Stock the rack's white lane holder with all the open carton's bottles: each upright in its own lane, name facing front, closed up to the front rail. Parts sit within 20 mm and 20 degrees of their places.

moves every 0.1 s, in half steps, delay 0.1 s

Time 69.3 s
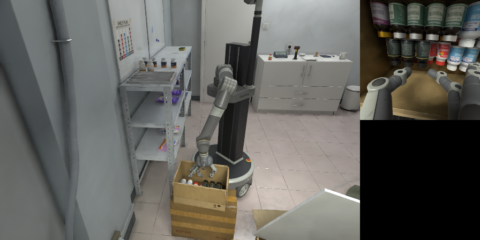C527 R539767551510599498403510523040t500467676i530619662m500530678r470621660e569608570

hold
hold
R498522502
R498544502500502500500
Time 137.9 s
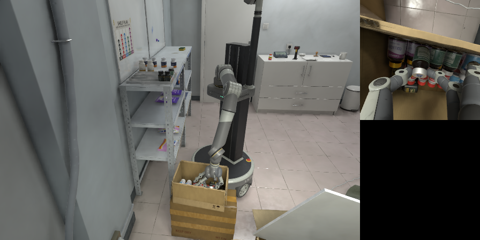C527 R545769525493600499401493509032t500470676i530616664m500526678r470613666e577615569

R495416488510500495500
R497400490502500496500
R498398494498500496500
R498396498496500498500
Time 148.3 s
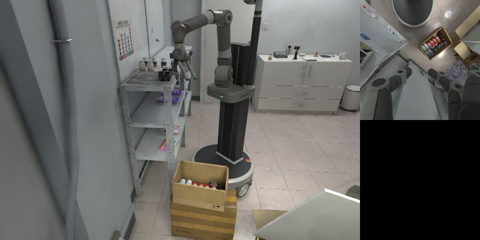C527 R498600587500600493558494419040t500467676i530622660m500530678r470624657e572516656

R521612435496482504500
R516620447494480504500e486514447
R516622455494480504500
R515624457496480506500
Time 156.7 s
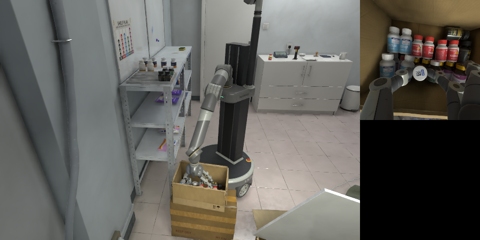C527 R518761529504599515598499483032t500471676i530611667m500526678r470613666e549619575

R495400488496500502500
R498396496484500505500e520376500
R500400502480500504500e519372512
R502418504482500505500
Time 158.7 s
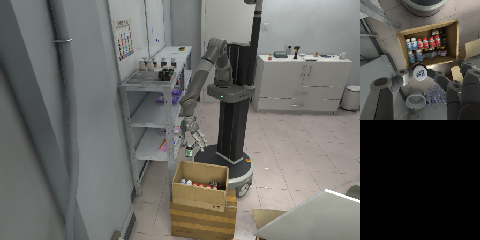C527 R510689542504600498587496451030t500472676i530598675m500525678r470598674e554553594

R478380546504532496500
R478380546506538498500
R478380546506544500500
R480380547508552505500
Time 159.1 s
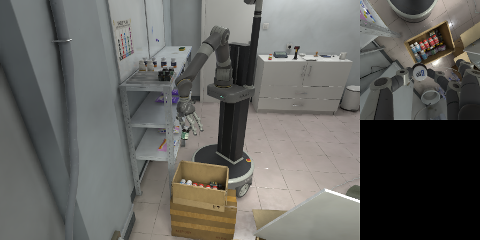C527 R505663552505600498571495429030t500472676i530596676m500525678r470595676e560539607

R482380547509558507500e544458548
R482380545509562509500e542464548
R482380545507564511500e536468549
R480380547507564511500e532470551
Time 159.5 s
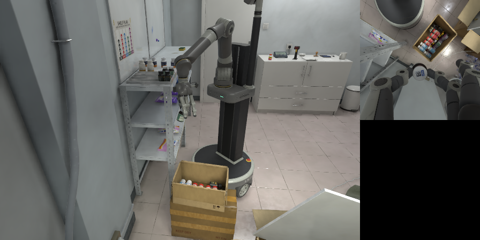C527 R501637562499600501533502406030t500472676i530596676m500525678r470595676e568528620

R480380549505566512500e526474548
R480384551505568512500
R480390555503568510500
R475400558501568510500
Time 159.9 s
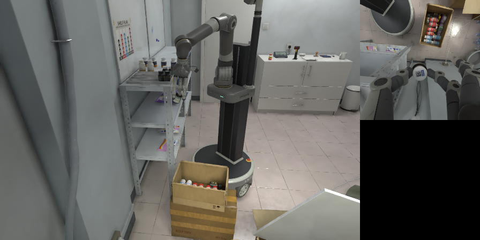C527 R497614572493600505490504401030t500472676i530596676m500525678r470595676e574522632

R475412562499570510500
R477418564497570508500
R474422568497570508500
R473426568495570508500
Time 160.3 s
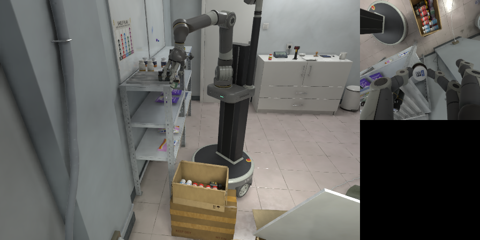C527 R491592587489599508436499423030t500472676i530596676m500525678r470595676e575518643

R474432568495570508500
R474440570495570508500
R472446572495570510500
R472452572495570510500
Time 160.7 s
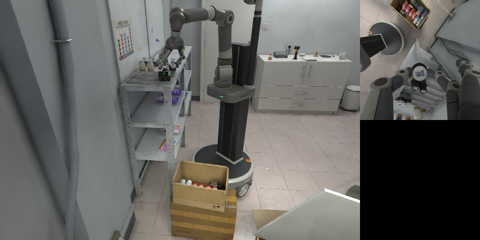C527 R486578602488599509406491467030t500472676i530596676m500525678r470595676e574517653

R472458574493570507500
R470468572493570509500
R470478572493570509500
R470486574493568509500
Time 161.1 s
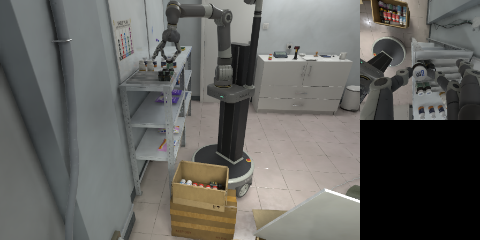C527 R479570618486598510403484520030t500472676i530596676m500525678r470595676e573516661

R470492574493568509500
R472498572493568509500
R472500572491568509500e496500520
R470500572491568509500e497500514
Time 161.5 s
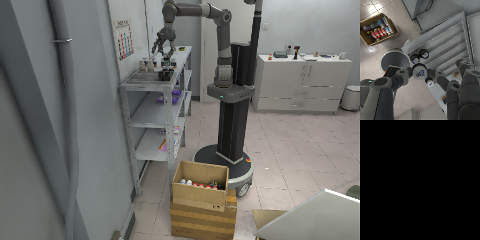C527 R474569633485598512424481562030t500472676i530596676m500525678r470595676e572516666

R471498568491568509500
R473498566491568511500
R473500566491566511500
R473500568491568511500
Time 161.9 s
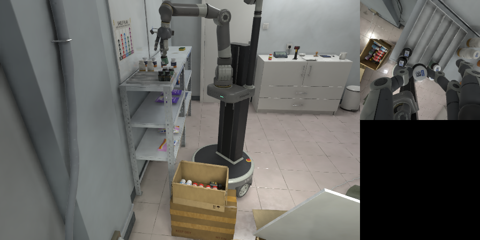C527 R467569650484598512473484595030t500472676i530596676m500525678r470595676e572516667

R473502566491568511500
R475502564491568511500
R477502566491568511500
R477504566489568511500e480508448
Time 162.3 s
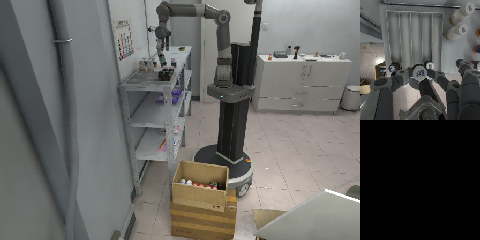C527 R461569665483598513526491596030t500472676i530596676m500525678r470595676e570516661

R475506562489566511500e472510446
R478506554491562511500e469512455
R482508549491558509500e472512468
R489508537493546507500e478510476
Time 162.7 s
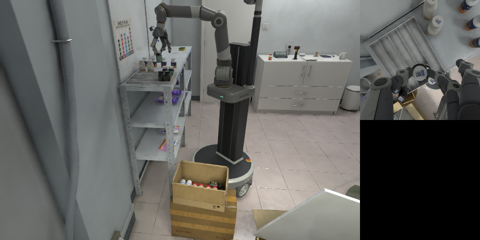C527 R456571678483598514569502572030t500472676i530596676m500525678r470595676e564518649

R492506523496532506500
R497504510498516504500
hold
hold
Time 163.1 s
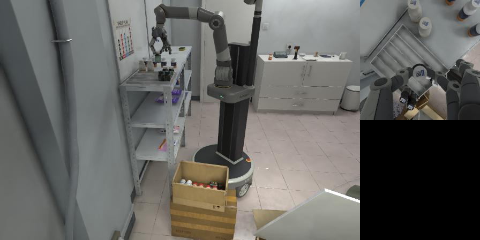C527 R454572682482597514583507556030t500472676i530596676m500525678r470595676e561520646

hold
hold
R500500500500500500500
hold
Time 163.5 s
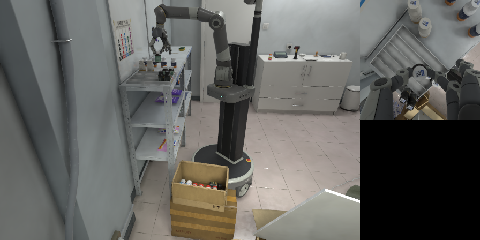C527 R454572682482597514582507556030t500472676i530596676m500525678r470595676e561520646

hold
R500524498
R500548496
R500562498
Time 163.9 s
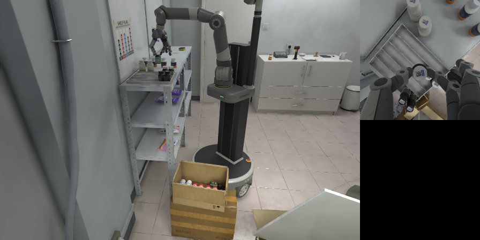C527 R455576682482597514582507556030t500472676i530596676m500525678r470595676e561520646

R502564500
R502558500500500502500
R500550500
R500536500
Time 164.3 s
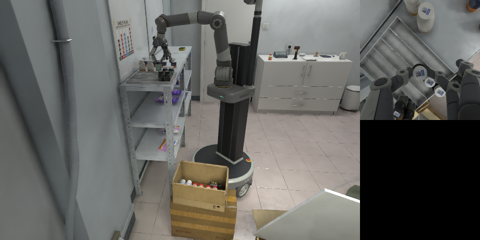C527 R455590682482597514582508556030t500472676i530596676m500525678r470595676e562520644

R500522500
R502514506
R503512512502500500500
R502514506506500498500
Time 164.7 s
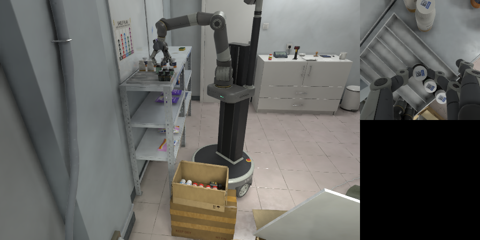C527 R455595682482597514582508556030t500472676i530596676m500525678r470595676e562520644

R500516494512500499500
R500516480518500497500
R500514474522500498500
R500510480518500499500
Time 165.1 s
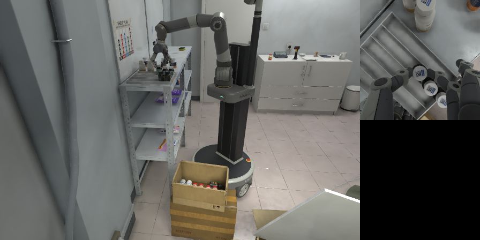C527 R455598681483596524582500557030t500472676i530596676m500525678r470595676e561522639

R501506490508500499500
R502502500
hold
hold
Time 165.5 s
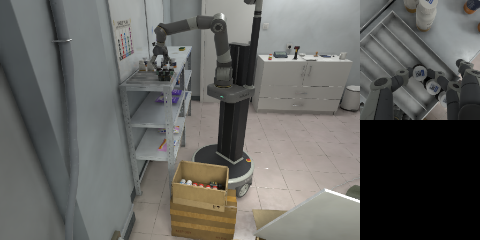C527 R455600679484594530582497557030t500472676i530596676m500525678r470595676e561524633

hold
hold
Rt500506498i500499500m500491497
R500500500t500502499m500497499
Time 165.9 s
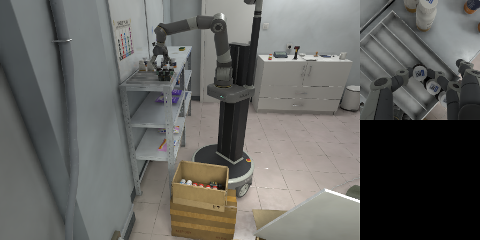C527 R455599679484594530582497557030t500472676i530596676m500525678r470595676e561524633

Rt500499500i500501500m500501500
Rt500498500i500501500m500502500
Rt500497500m500503500
Rt500496500m500503500
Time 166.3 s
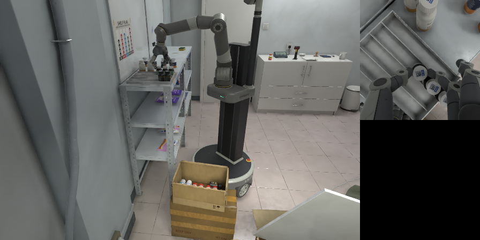C527 R455600679484594529582497557034t500470676i530596676m500528678r470595676e561524633

Rt500497500i500502499r500502499
Rt500499500i500513493r500513494
R500496500t500498500i500517490m500503500r500520489
R500480500500498498500t500498500i500520487
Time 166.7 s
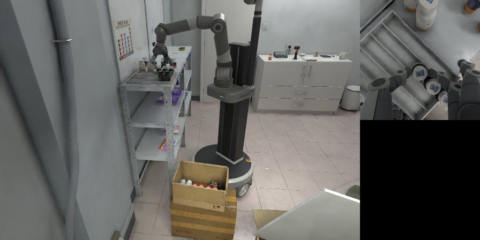C527 R455599679484594530582497557039t500467676i530603673m500530678r470602673e561524633

R500466500500494496500i500515489r500515489
R500474500497486492500i500512491r500512491
R500492502493476487500i500507494r500509493
R500500502489470485500r500505496
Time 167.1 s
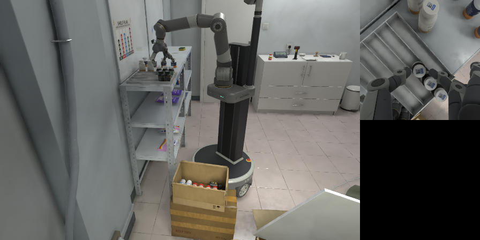C527 R455594679486595527577494563044t500466676i530622659m500533678r470621660e561523635

R500500502489468485500i500501499
R500498500489468487500i500504496
R500500500489468487500r500501499
R500500502489468489500i500504496
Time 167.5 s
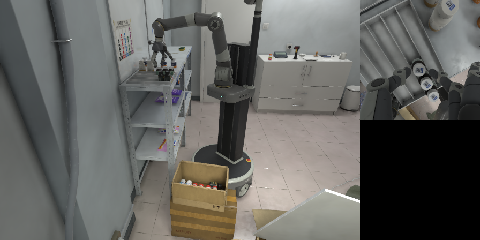C527 R455594679491598517559492580044t500466676i530622660m500533678r470624658e557522642

R500500502487470489500i500503497
R500500500487470489500
R500502502489468491500
R500502502489470493500
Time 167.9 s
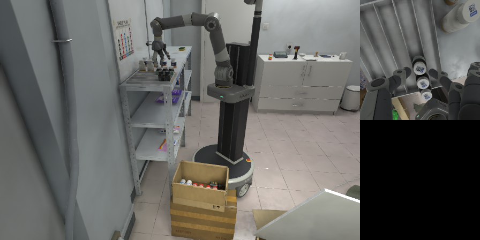C527 R455595679497600506537495593044t500466676i530621660m500533678r470625657e553522646

R502506502489476493500i500503497
R500520500494486496500
R500532498
R500522498i500503497
